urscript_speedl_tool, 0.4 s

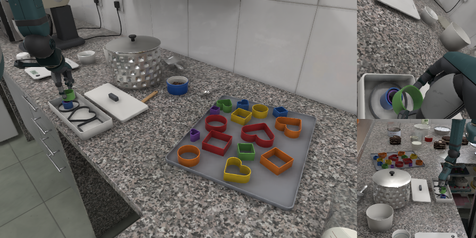R -417 424 827, -2 100 -1, 0 1 100, 25, tips 15 19 124, 15 74 125, 6 44 69. Base. Camera 498, -2 56 83, 100 3 0

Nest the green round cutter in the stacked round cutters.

speedl(in_tool([0.024, 0.018, 0.023, 0.00, 0.02, -0.05]), a=5)
rq_move(228)
set_thumb([0.000, 0.000, 0.000])
set_index([0.000, 0.000, 0.000])
set_middle([0.000, 0.000, 0.000])
set_base([0.000, 0.000, 0.000])
